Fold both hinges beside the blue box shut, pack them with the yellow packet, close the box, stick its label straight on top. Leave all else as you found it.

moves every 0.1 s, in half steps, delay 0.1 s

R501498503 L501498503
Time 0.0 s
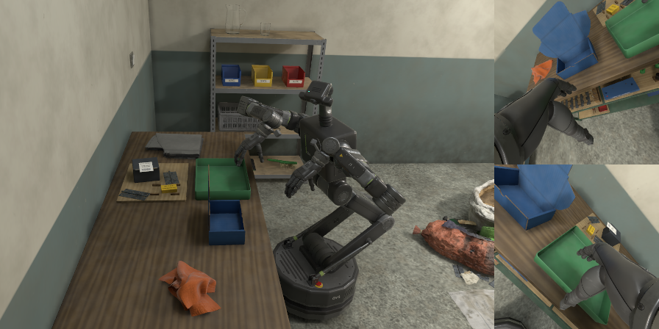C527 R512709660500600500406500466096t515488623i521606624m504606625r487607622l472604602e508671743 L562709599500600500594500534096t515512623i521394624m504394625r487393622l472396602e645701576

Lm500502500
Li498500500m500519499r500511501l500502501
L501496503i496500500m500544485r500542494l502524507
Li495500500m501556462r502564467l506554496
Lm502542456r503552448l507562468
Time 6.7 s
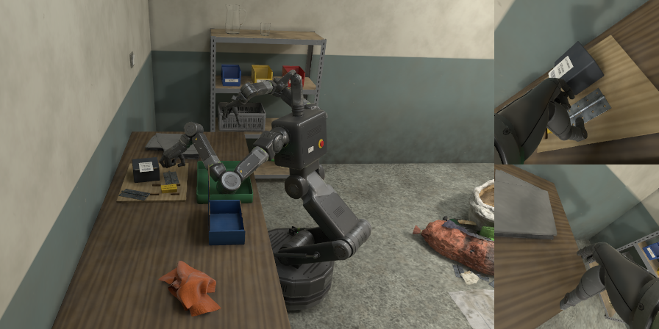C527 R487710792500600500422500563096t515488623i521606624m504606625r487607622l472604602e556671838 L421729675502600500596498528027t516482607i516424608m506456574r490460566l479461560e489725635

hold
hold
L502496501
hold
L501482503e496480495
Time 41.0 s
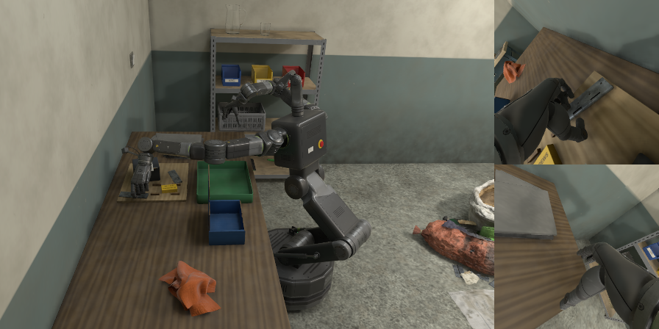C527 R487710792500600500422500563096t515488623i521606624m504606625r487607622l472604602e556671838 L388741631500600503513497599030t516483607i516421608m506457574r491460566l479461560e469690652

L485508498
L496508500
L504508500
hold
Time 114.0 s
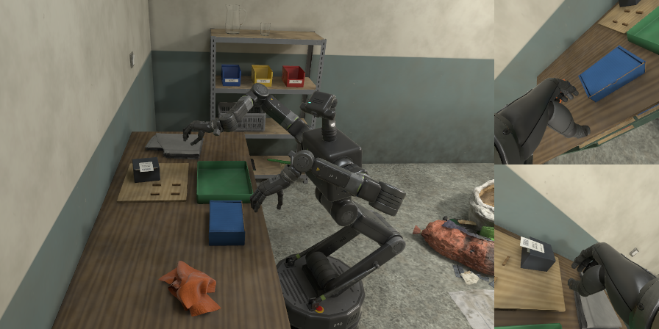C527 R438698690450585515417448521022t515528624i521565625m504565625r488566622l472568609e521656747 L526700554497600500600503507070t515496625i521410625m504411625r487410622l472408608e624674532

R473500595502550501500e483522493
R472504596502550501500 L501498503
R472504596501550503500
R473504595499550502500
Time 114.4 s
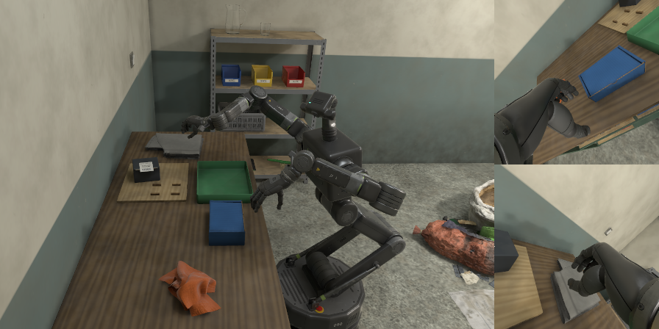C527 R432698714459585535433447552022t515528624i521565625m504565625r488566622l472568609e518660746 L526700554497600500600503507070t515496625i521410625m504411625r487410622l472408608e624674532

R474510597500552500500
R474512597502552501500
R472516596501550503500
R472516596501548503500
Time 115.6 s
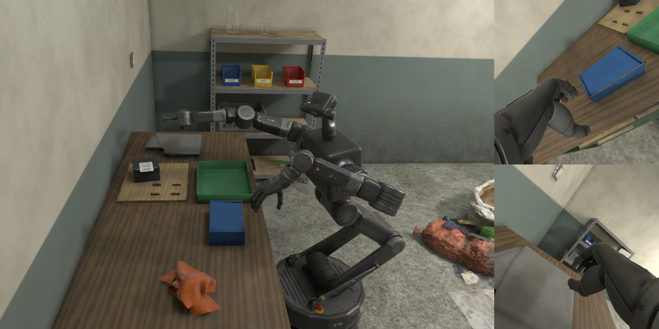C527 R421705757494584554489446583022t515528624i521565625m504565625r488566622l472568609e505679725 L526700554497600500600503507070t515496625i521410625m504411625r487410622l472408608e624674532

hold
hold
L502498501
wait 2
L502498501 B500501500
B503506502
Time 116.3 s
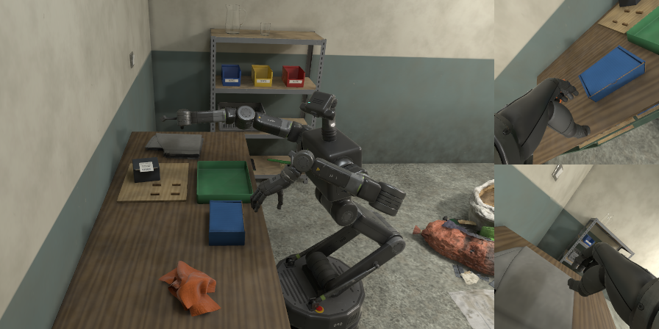C527 R421705757494584554489446583022t515528624i521565625m504565625r488566622l472568609e505679725 L526700554497600500600503507070t515496625i521410625m504411625r487410622l472408608e624674532

B508515506
B514526510
R501496489502500501500 B519535513
B524544516
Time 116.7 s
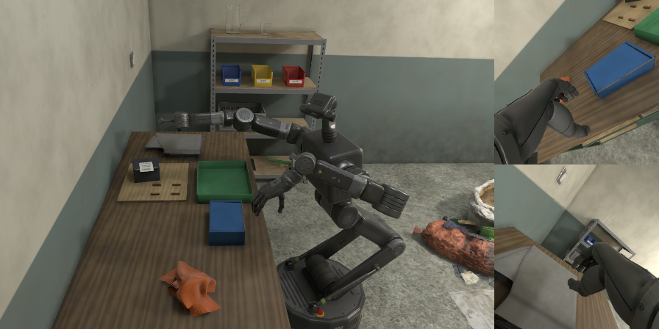C527 R417705745492584553487446583022t515528624i521565625m504565625r488566622l472568609e503680717 L526700545497600499600503509070t515496625i521410625m504411625r487410622l472408608e624674526

B527550518
B529554520
B531557522
B531557522
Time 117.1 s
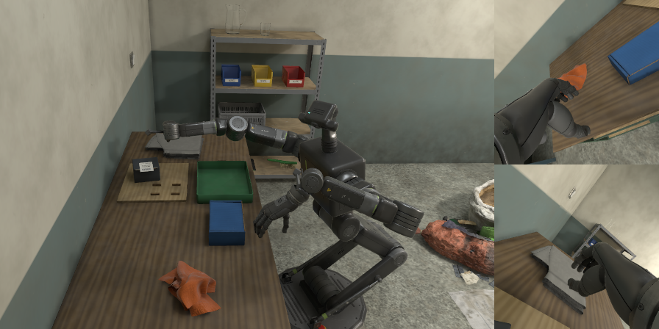C527 R408705708489584553483446582022t515528624i521565625m504565625r488566622l472568609e495679688 L528700514497600499599503515070t515496625i521410625m504411625r487410622l472408608e627674503

B530557521
B529554520
B527550518
R503498504 B523543516
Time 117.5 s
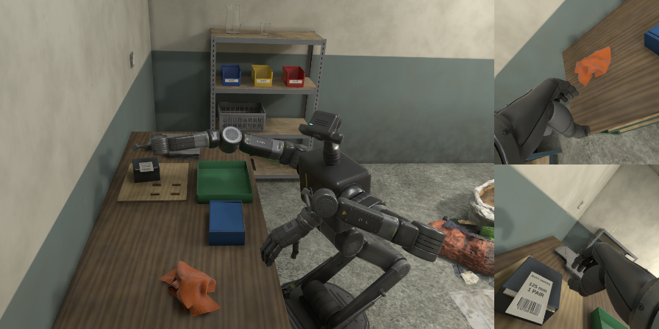C527 R400705664485584553477445581022t515528624i521565625m504565625r488566622l472568609e488679646 L533700478497600500598503521070t515496625i521410625m504411625r487410622l472408608e633674471

B518535513
B514525510
B509515506
hold
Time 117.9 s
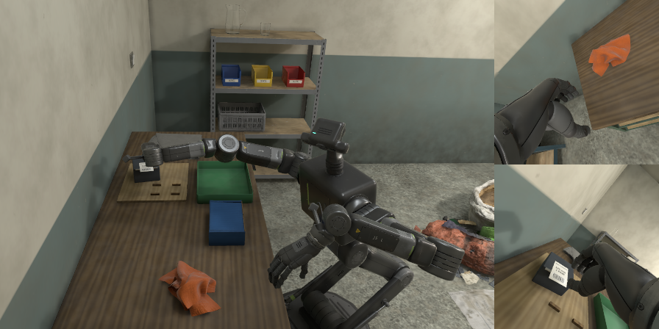C527 R397704644484584552475445580022t515528624i521565625m504565625r488566622l472568609e486679631 L536700463497600500597503524070t515496625i521410625m504411625r487410622l472408608e636674460

hold
hold
hold
hold
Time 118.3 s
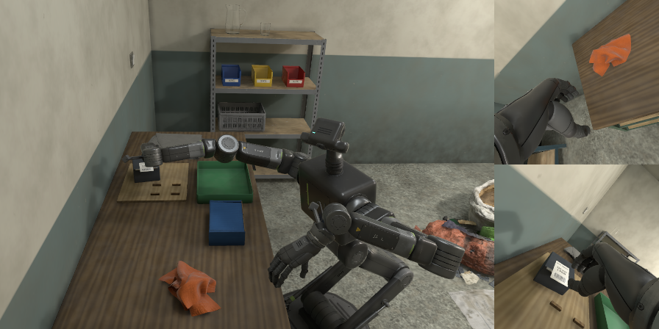C527 R397705645484584552475446580022t515528624i521565625m504565625r488566622l472568609e485679629 L536700464497600499597503524070t515496625i521410625m504411625r487410622l472408608e637674459

hold
hold
hold
R503502504502500501500
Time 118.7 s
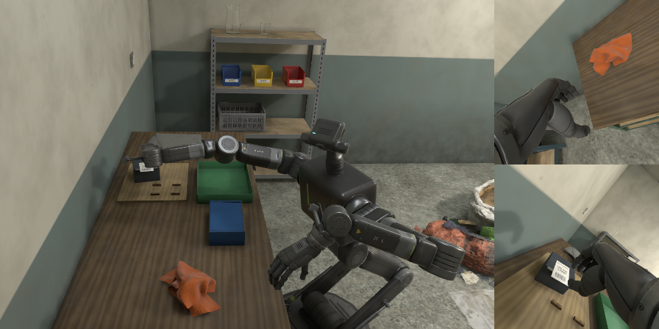C527 R397705644484584552475446580022t515528624i521565625m504565625r488566622l472568609e485679628 L536700463497600499597503524070t515496625i521410625m504411625r487410622l472408608e637674459

R503524504516500504500
R503548506529500509500e491538509
R502562508537502511500
R501560510536502513500
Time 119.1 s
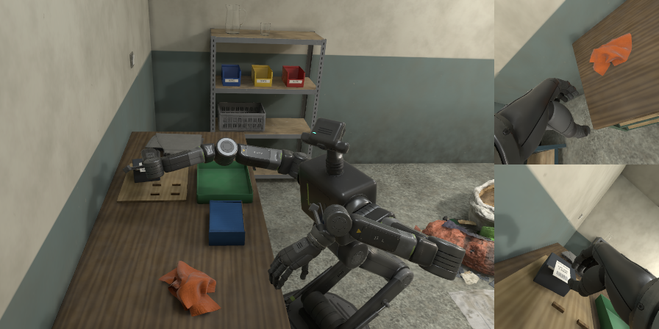C527 R397713646480573566479431569022t515528624i521565625m504565625r488566622l472568609e484686629 L536700463497600499597503524070t515496625i521410625m504411625r487410622l472408608e637674459

R501554510533500511500
R500542516525500509500
R498526524515502506500
R495510529
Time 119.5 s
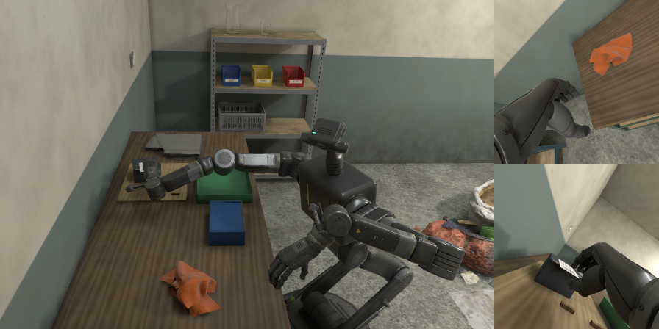C527 R396722649476558578484418555022t515528624i521565625m504565625r488566622l472568609e483695627 L536700463497600499597503524070t515496625i521410625m504411625r487410622l472408608e637674459

R494502531
R494500531
R496500520
hold
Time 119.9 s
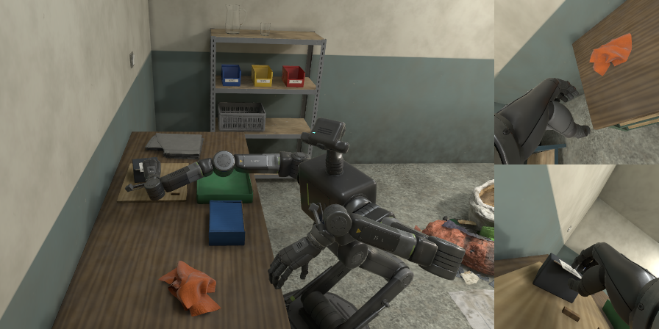C527 R395722654477557579484418555022t515528624i521565625m504565625r488566622l472568609e483697628 L536700463497600499597503524070t515496625i521410625m504411625r487410622l472408608e637674459

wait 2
L502498501
hold
R503498504t500505500i500495500m500495500r500495500l500495500
hold
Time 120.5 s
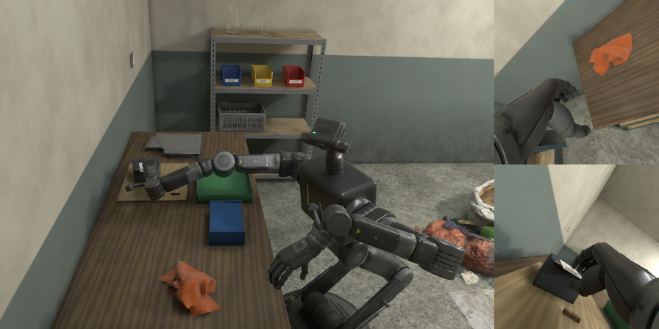C527 R395723654477557578484418555021t515529624i521564625m504565626r488565622l472567609e483697628 L536700463497600499597503524070t515496625i521410625m504411625r487410622l472408608e637674459

R503498504t500505500i500495500m500495500r500495500l500495500
R502498505t500504500i500495500m500494500r500495500l500495500
Rt500504500i500495500m500495500r500495500l500495500
Rt500504500i500494500m500494500r500495500l500494500
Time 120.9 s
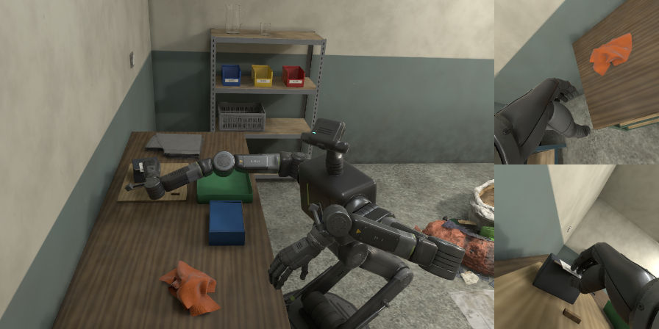C527 R394722655477557578484418555009t515534624i521558626m504558626r488559622l472561609e483697629 L536700463497600499597503524070t515496625i521410625m504411625r487410622l472408608e637674459

R501498503t500504500i500494500m500494500r500495500l500494500
R502498505t500505500i500494500m500499500r500495500l500495500
Rt500506500i499499500m500500499r500495500
Rt500506498i499496498m500496498r500493500l501494500
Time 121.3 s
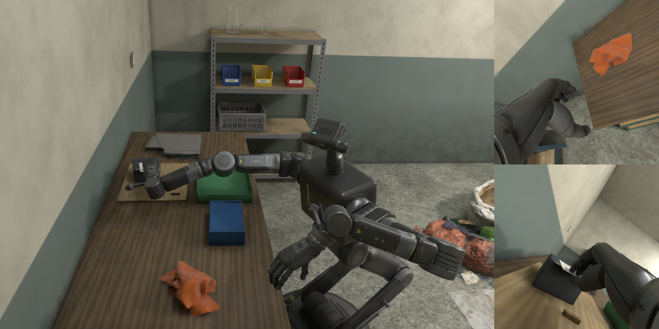C527 R394722655476557579484418555004t515536625i522554627m504555626r488553622l472554609e483697629 L536700463497600499597503524070t515496625i521410625m504411625r487410622l472408608e637674459

Rt501509496i499494497
Ri500495498r500498499
Ri500498498r500498499
R501500503t501510497i500498499
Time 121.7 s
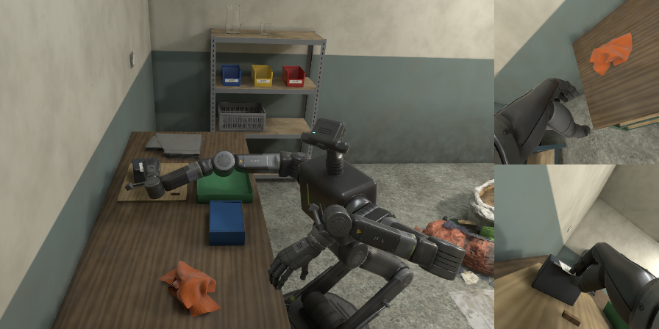C527 R394722655476557579484418555001t515536625i521551626m504553625r487549622l473549610e483697629 L536700463497600499597503524070t515496625i521410625m504411625r487410622l472408608e637674459

R501492503t501511497r500499500
R503484504t501512496i500497498r501498499
R502478505t501513496i500495498m501497499
R502470505t501513496m501496499r501497499
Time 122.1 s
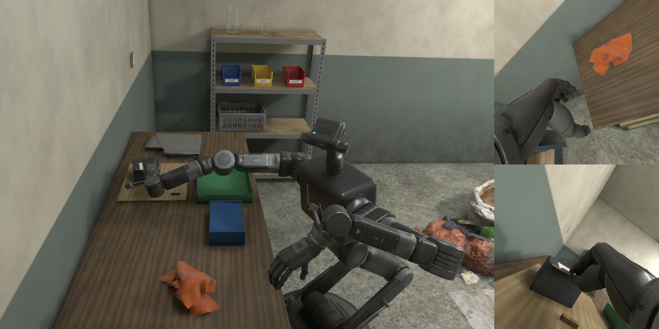C527 R394720655477557579484418555000t515538624i521550625m504552625r487549622l473549609e483696629 L536700463497600499597503524070t515496625i521410625m504411625r487410622l472408608e636674459

R502462505t501513496i499495498
R503456504t501514495i499494497m500496498
R504448502
R503442499
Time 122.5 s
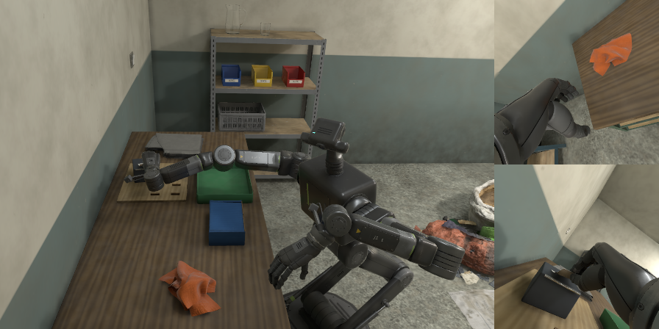C527 R394712656477557578484418555000t514540624i521549625m504552626r488547621l473549609e483691631 L536700463497600499597503524070t515496625i521410625m504411625r487410622l472408608e637674459

R504438497
R504450497
R503474499
hold
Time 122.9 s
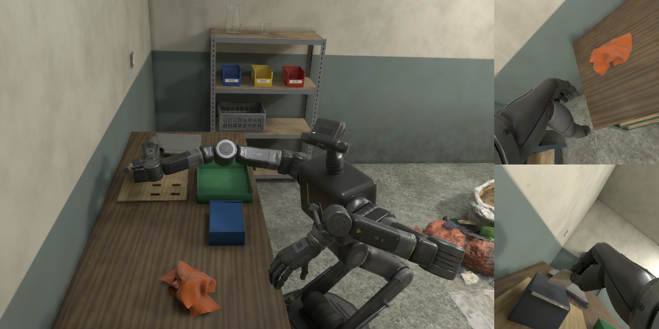C527 R394701655477558578484418555000t514540624i521549625m504552625r488546621l473549609e484685631 L536700463497600499597503524070t515496625i521410625m504411625r487410622l472408608e637674459

Rt502513496i499495498m501494497
hold
R501498478500494500500
R500496434499484502500
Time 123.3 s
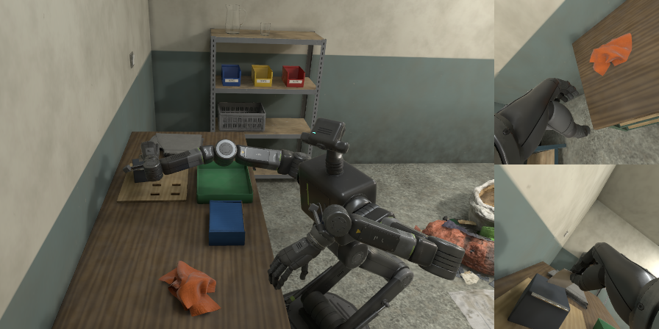C527 R394701655476557578484418555000t514540624i521549625m505552625r488546621l473549609e484685631 L536700463497600499597503524070t515496625i521410625m504411625r487410622l472408608e637674459

R500494397499476502500
R500494388499474502500
R502494389498474504500
R506494389498472504500
